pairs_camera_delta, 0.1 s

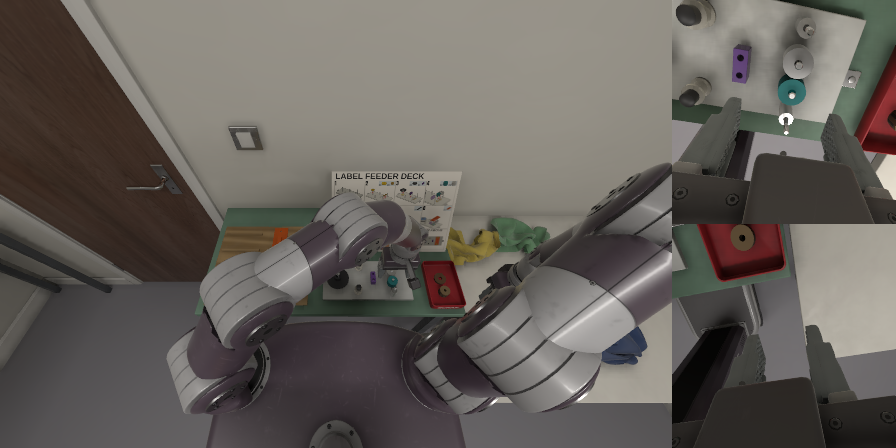R 403 193 646, 0 57 82, 100 -1 0, 39. L 178 150 778, 1 56 83, 100 -1 -1, 74. Base. Head 0 55. Camera 1685, 0 -57 -82

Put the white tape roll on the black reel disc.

R: rotation rx=+0.0 ry=+0.1 rz=+0.0 | L: position x=-27 y=+0 z=-2 rotation rx=-0.1 ry=-0.2 rz=+0.1 | base forward=+0 left=+0 turn_left=+0.0 | head pan=+0.1 tilt=-0.1
